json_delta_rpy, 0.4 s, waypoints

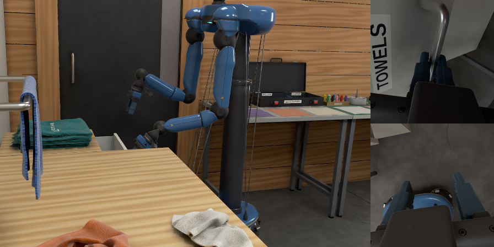R 468 -219 862, 30 0 -96, 0 -100 0, 60. L 542 143 692, 73 1 -68, -68 0 -73, 12. Base. Camera 972 2209 1384, -32 -92 -23, -95 32 4

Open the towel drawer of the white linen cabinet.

{"right": {"position": {"x": -0.5, "y": -0.2, "z": 0.2}}, "left": {"position": {"x": -64.2, "y": -0.3, "z": -0.2}, "rotation": {"roll": 0.0, "pitch": 0.0, "yaw": -0.3}, "grip": 0.01}, "base": {"forward": -0.3, "left": -0.1, "turn_left": 0.0}}
